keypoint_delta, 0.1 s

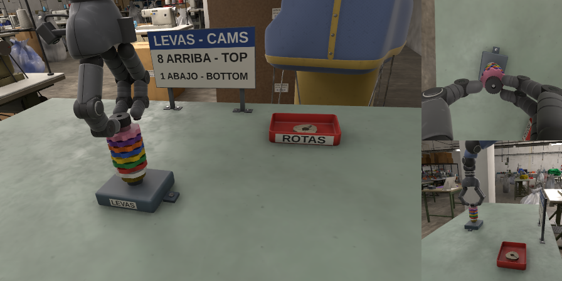R -155 174 418, 0 100 0, 17 0 99, 33, tips 0 -28 159, 15 27 160, -15 27 160. Camera 315, -4 46 89, 100 8 0

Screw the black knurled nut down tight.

R501499500522501506477501495t500500500i500500500m500500500
